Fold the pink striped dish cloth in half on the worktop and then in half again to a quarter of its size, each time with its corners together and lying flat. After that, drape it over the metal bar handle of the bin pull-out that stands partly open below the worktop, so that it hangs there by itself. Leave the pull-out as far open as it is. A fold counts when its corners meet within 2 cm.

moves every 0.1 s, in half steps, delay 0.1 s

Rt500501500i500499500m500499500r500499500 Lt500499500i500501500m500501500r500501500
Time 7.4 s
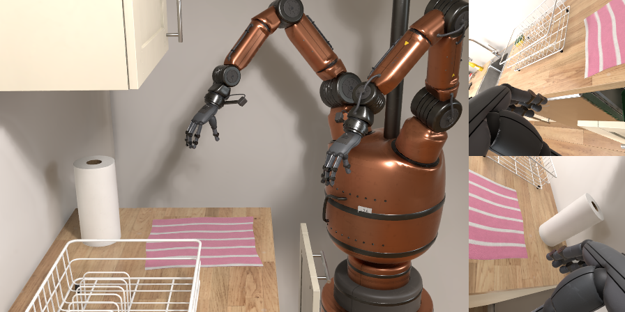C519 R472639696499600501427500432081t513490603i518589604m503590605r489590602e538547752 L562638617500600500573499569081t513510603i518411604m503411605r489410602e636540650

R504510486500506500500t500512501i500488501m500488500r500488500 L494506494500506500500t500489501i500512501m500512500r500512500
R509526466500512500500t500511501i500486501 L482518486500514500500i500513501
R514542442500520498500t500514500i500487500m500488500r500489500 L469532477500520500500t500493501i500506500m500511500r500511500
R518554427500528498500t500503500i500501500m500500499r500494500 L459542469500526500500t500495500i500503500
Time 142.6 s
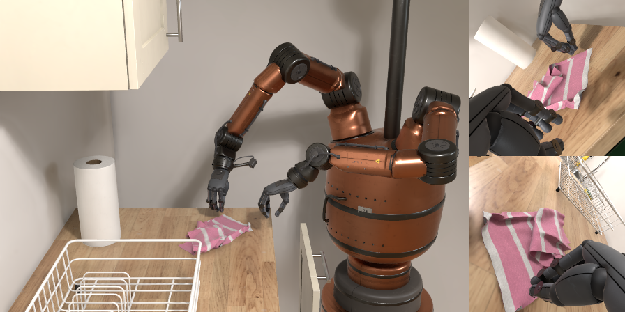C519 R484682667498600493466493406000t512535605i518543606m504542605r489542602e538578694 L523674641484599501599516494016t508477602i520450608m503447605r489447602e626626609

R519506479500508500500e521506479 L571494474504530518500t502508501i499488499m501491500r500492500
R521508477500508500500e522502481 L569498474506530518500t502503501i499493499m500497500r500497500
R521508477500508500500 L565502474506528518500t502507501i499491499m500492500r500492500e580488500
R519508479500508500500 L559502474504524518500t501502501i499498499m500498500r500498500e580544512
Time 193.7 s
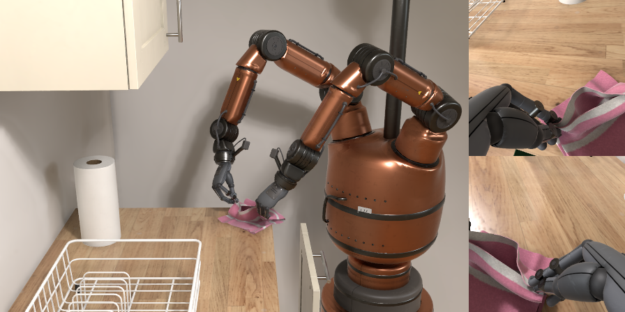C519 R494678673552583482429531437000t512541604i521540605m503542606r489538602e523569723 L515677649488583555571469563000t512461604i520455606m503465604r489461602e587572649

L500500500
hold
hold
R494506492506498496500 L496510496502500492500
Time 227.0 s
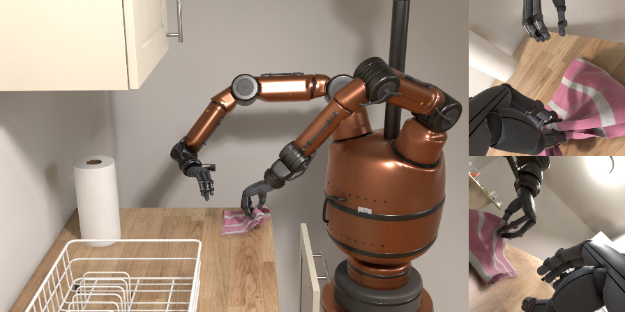C519 R475678681524574438527433431030t513518604i518560606m503561605r489561603e505611750 L509680652494600501599506488000t513469605i520457606m504455605r489461603e589580639

L500498500
hold
hold
hold
L494476500
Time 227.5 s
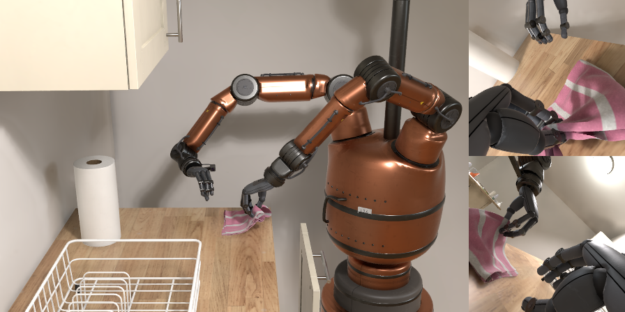C519 R475678681524574438527433431030t513518604i518560606m503561605r489561603e505611750 L508679652493600500599507488000t513469605i520457606m504455605r489461603e589579639

L488448500500500502500
L490424502500500506500
L500416502500500506500
L518416496498500506500
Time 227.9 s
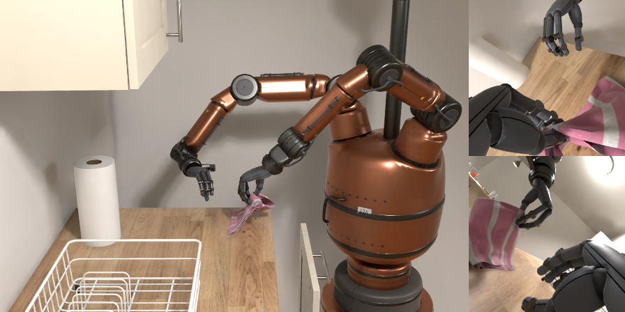C519 R475678681524574438527433431030t513518604i518560606m503561605r489561603e505611750 L506667652490600501599510488000t513469605i520457606m504455605r489461603e591573642

L538424485498498506500
L561450476494498506500
L579478468490496504500e573470464
L587496464488496500500
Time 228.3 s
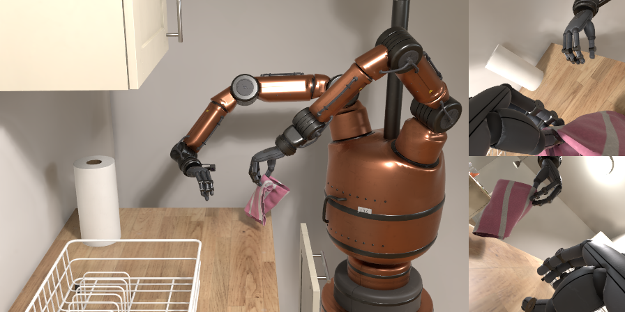C519 R475678681524574438527433431030t513518604i518560606m503561605r489561603e505611750 L516654648486599497598514489000t513469605i520457606m504455605r489461603e602561641

L589502464488496500500
L587504466490496500500
L587504464490496500500
L587506464488496500500
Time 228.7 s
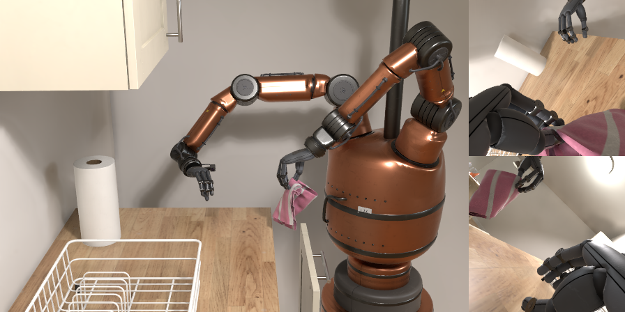C519 R475678681524574438527433431030t513518604i518560606m503561605r489561603e505611750 L535654640485598488599514491000t513469605i520457606m504455605r489461603e618557634

L587506464488496500500
L587504466490496500500
L585506466488496500500
L571518470486498500500
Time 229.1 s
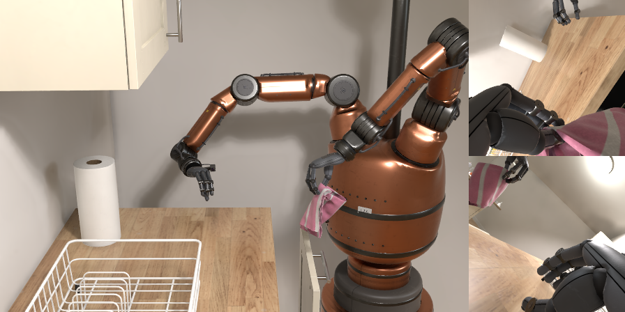C519 R475678681524574438527433431030t513518604i518560606m503561605r489561603e505611750 L554655631485597479599514493000t513469605i520457606m504455605r489461603e633555631

L555532477484498498500
L528540487484498498500e495526474
L506542498488498500500e477534471
L498528500492500500500e480524483
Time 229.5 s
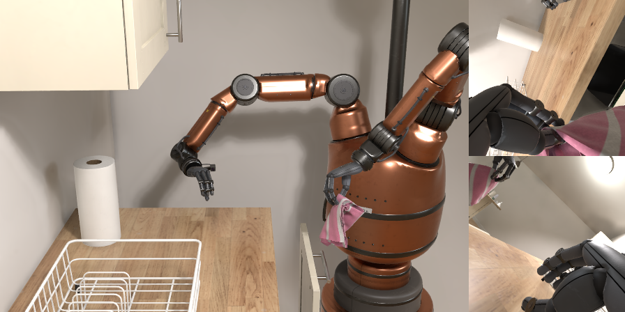C519 R475678681524574438527433431030t513518604i518560606m503561605r489561603e505611750 L563662627485594468599513493000t513469605i520457606m504455605r489461603e639558627

Le492508494
hold
hold
hold
